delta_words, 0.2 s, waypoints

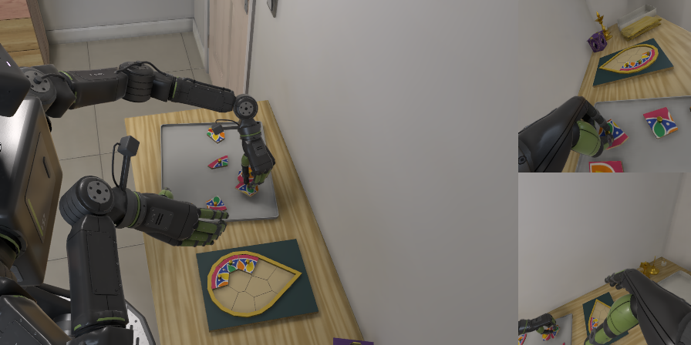R -55 815 597, 27 68 68, 91 6 -42, 96, tips 15 -12 123, 21 106 124, 4 106 125, -13 107 122, -28 104 102. L 68 1212 973, -14 99 -10, -62 -1 79, 0, tips 15 -35 124, 16 -55 125, 6 -44 66, -10 -41 59, -21 -40 54. Base. Camera 1264, 6 77 64, 100 -8 0

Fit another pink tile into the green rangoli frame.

R right 0 L right 0 tipaway 0t501494498i501506498m500499499r499499499l500500500 B500500500
